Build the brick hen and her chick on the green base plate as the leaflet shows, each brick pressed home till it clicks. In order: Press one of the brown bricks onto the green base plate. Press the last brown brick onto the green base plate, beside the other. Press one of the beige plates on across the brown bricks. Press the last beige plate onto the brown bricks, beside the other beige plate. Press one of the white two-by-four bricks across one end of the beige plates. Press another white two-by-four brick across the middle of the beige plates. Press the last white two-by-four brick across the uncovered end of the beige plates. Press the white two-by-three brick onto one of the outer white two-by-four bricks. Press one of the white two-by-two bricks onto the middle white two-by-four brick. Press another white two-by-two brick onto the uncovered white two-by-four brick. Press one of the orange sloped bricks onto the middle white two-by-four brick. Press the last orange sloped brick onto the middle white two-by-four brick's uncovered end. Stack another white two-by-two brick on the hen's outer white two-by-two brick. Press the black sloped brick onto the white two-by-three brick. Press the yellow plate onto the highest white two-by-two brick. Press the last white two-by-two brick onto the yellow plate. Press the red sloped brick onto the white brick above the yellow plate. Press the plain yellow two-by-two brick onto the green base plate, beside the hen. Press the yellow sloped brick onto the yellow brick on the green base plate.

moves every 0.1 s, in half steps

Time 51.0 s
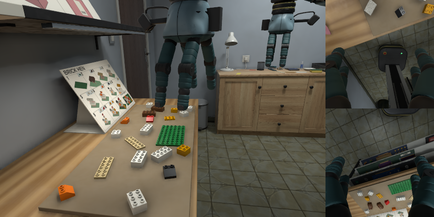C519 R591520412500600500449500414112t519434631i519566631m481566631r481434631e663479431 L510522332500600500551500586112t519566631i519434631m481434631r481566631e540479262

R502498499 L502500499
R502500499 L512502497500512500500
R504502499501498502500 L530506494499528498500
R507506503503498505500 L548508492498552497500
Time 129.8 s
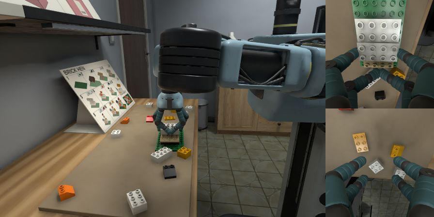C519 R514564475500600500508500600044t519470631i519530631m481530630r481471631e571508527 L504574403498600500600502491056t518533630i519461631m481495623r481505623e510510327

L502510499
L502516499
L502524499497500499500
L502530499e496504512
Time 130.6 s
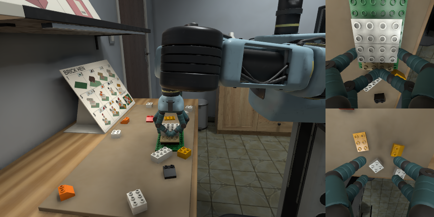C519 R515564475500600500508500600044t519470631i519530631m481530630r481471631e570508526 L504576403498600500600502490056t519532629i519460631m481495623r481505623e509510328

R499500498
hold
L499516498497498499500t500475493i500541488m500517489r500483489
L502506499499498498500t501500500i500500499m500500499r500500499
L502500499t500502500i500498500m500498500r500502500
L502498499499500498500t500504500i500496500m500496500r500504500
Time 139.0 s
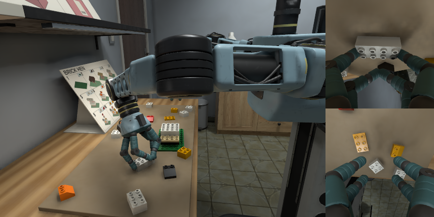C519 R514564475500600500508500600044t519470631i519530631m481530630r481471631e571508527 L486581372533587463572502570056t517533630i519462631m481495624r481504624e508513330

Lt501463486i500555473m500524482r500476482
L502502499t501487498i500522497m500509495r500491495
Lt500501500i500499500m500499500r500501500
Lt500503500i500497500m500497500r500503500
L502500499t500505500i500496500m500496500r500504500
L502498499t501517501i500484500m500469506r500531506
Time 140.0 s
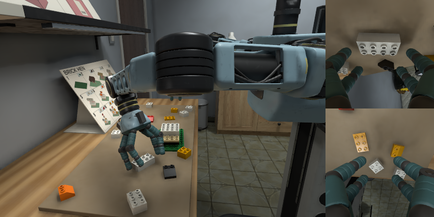C519 R514564475500600500508500600044t519470631i519530631m481530630r481471631e571508527 L486578372533587463572502570088t518550631i519446631m481459631r481541631e509511330

L503452498535500532500
L499466498548498543500m500497500r500503500
L496480501549498544500r500502500
L492494506542498537500
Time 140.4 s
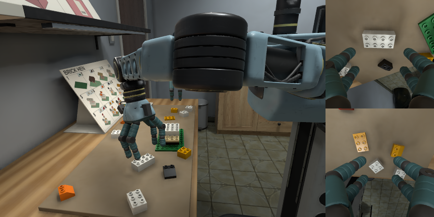C519 R514564475500600500508500600044t519470631i519530631m481530630r481471631e571508527 L485571373512598486571501570079t519547631i519452631m481454631r481546631e516507314

L491504508530500528500
L493506507517500515500
hold
hold
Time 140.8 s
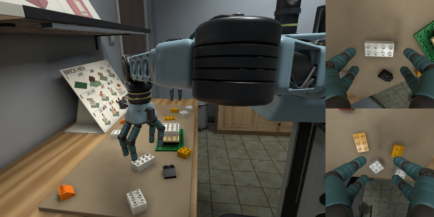C519 R514564475500600500508500600044t519470631i519530631m481530630r481471631e570508527 L484572374500600499571500571078t519547631i519453631m481453631r481546631e520509308

hold
L511510491500502500500
L515522483
L515536483500504500500
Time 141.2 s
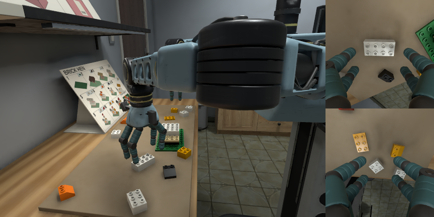C519 R514564475500600500508500600044t519470631i519530631m481530630r481471631e570508527 L485575372500600500571500570078t519547631i519453631m481453631r481547631e521510306

L511544488
L507544496
L503538498
hold
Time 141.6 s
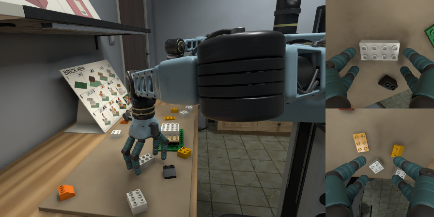C519 R514564475500600500508500600044t519470631i519530631m481530630r481471631e570508527 L486582371500600499572500569078t519547631i519453631m481453631r481547631e521513305

L502510499
hold
hold
hold
Lt500494500i500506500m500505500r500494500
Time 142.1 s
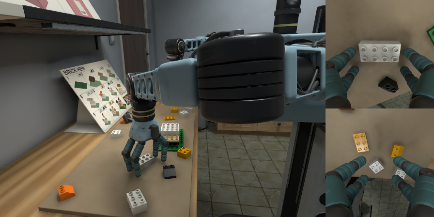C519 R514564475500600500508500600044t519470631i519530631m481530630r481471631e570508527 L486583371500600500572500569078t519547631i519453631m481453631r481546631e521513305

Lt500488500i500512500m500511500r500488500
Lt500488500m500511500r500488500
Lt500488500i500512500m500511500r500488500
Lt500501500i500499500m500512500r500488500
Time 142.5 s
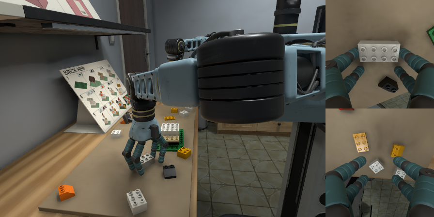C519 R514564475500600500508500600044t519470631i519530631m481530630r481471631e570508527 L486583371500600500572500569060t519536631i519460631m481465631r481534631e521513305

Lt500499500i500501500m500508500r500493500
Lt500482496i500529494m500525493r500475493
Lt500463487i500554477m500545476r500455476
L503494501t500452476i500565457m500553458r500447457
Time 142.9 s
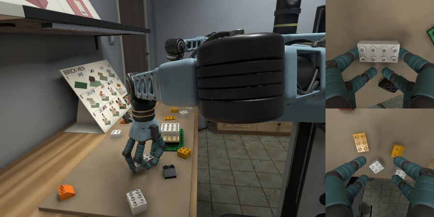C519 R514564475500600500508500600044t519470631i519530631m481530630r481471631e570508527 L486583371500600500572500569057t519534630i519461631m481494623r481505623e521513305

L503476501t500454478m500538469r500463468
L508456504501506502500t500451475i500567451m500532472r500468472
L521438520501528502500t500452475i500567452
L537432541501556502500e492470517
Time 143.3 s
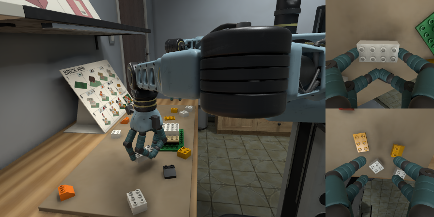C519 R514564475500600500508500600044t519470631i519530631m481530630r481471631e570508527 L488575373499600500578501562056t519533630i519461631m481495623r481504623e522511305

L551444562498582501500e481470532
L560462573498594501500e474474541
L560486573498592501500
L558502565498580501500
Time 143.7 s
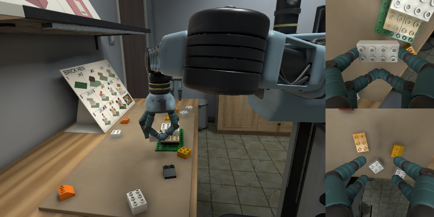C519 R514564475500600500508500600044t519470631i519530631m481530630r481471631e570508527 L497569386498600499599502513056t520533630i519461631m481495623r481504623e518507311

L547514553501558502500
L535518539501536502500
L522514522
L510508508502506499500
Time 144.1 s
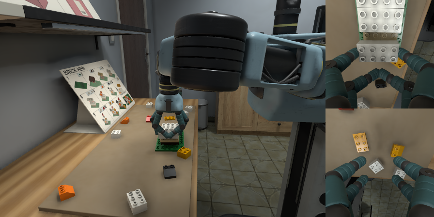C519 R514564475500600500508500600044t519470631i519530631m481530630r481471631e570508527 L503572392497600500600503491056t520533630i519461631m481495623r481504623e515507317

hold
hold
L502498499
hold
hold
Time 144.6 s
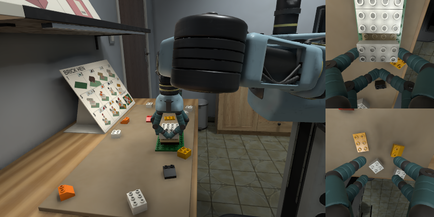C519 R514564475500600500508500600044t519470631i519530631m481530630r481471631e570508527 L503572392498600501600502491056t520533630i519461631m481495623r481504623e515507317

L503500508
L504502514498502501500
L504504517
L504506514
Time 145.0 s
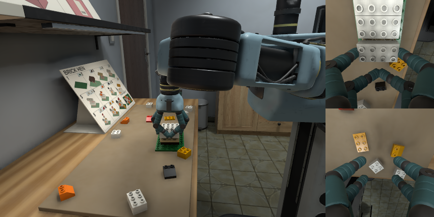C519 R514564475500600500508500600044t519470631i519530631m481530630r481471631e570508527 L503573395497600500599503490056t520533630i519461631m481495623r481504623e513507319

L504506509500502500500
L502508503
L502508499
L502510499
